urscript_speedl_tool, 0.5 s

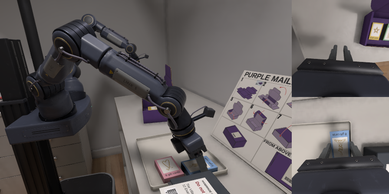R 132 355 460, 33 94 8, 24 0 -97, 60. L -53 221 1204, 21 98 1, 3 0 -100, 20. Base. Camera 387, -2 28 96, 100 8 0

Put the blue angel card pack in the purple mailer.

speedl(in_tool([0.035, -0.011, -0.096, 0.00, 0.00, 0.00]), a=5) # right
rq_move(134) # right
speedl(in_tool([0.000, 0.000, 0.000, 0.00, 0.00, 0.00]), a=5) # left
rq_move(208) # left
set_base([0.000, 0.000, 0.000])
